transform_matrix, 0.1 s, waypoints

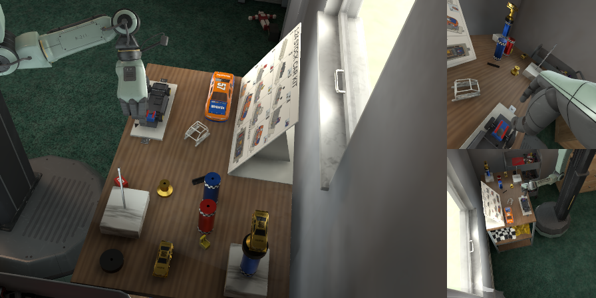R 447 35 871, 11 2 -99, 22 -98 0, 25, tips 19 25 148, 19 87 150, 8 52 89, -13 49 79. Camera 760 -844 1850, -5 63 -77, 98 18 9
matrix: 0.970 0.216 0.115 0.447 0.214 -0.976 0.023 0.035 0.117 0.002 -0.993 0.871; gripper: 0.025; thumb: 0.019 0.025 0.148; index: 0.019 0.087 0.150; middle: 0.008 0.052 0.089; ring: -0.013 0.049 0.079

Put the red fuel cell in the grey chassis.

matrix: 0.945 0.325 0.021 0.443 0.325 -0.946 -0.001 0.000 0.020 0.007 -1.000 0.880; thumb: 0.020 0.026 0.148; index: 0.020 0.086 0.150; middle: 0.008 0.053 0.089
